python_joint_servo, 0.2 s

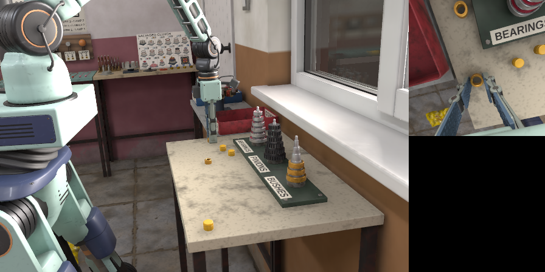R joints -47 54 -1 94 1 33 36, 394 381 823, 0 0 -100, 16 -99 0, 29. Torso joints 419. Base. Camera 386 -831 1206, -1 95 -30, 100 -1 -6
arm.servo_j([-0.822, 0.938, -0.018, 1.635, 0.025, 0.571, 0.632])
arm.gripper.move(0.029)
torso.move(0.419)
base.move(0.000, 0.000, 0.000)

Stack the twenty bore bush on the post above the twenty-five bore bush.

arm.servo_j([-0.822, 0.939, -0.018, 1.635, 0.025, 0.570, 0.632])
arm.gripper.move(0.017)
